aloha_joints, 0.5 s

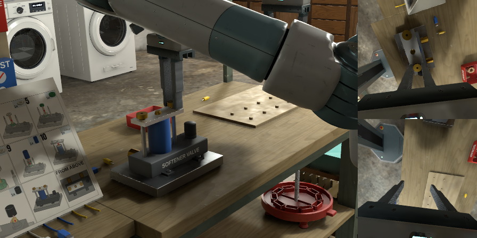R joints 116 54 -96 117 -70 97 -26, 505 -287 239, 0 0 -100, 100 -1 0, 90. L joints 116 27 -110 102 -68 78 151, 581 101 177, 0 0 -100, 99 -15 0, 27. Torso joints 674. Base. Camera -238 949 538, 65 -69 -32, -74 -68 -4
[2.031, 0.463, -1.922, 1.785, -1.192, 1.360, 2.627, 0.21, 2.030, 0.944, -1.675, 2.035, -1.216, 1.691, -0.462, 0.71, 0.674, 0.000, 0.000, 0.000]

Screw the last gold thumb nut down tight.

[1.963, 0.480, -1.827, 1.784, -1.243, 1.435, 1.907, 0.00, 2.030, 0.944, -1.675, 2.036, -1.216, 1.691, -0.462, 0.71, 0.674, 0.000, 0.000, 0.000]
